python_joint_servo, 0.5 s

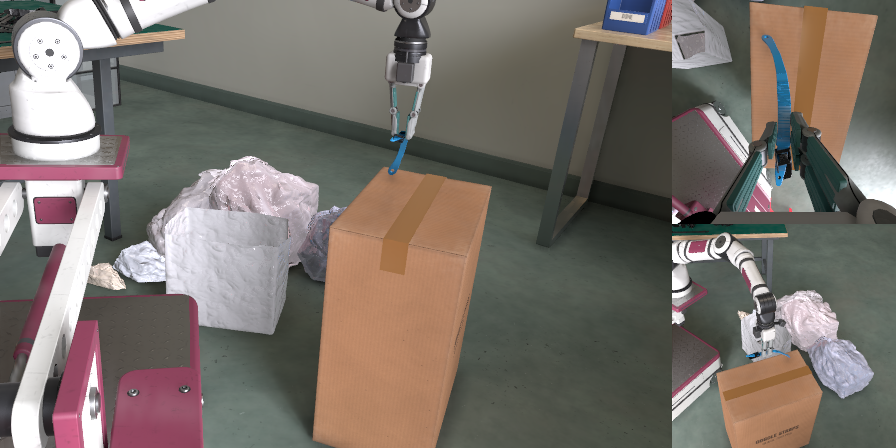R joints 77 62 -56 56 -132 -79 -93, 269 -677 676, -1 -3 -100, -46 -89 3, 17. Torso joints 93. Camera -945 -250 1021, 89 -22 -41, -21 -97 8
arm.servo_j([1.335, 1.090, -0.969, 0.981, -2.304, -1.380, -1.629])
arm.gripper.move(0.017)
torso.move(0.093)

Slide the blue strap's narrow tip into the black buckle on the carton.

arm.servo_j([1.358, 1.135, -0.935, 1.131, -2.263, -1.226, -1.759])
arm.gripper.move(0.012)
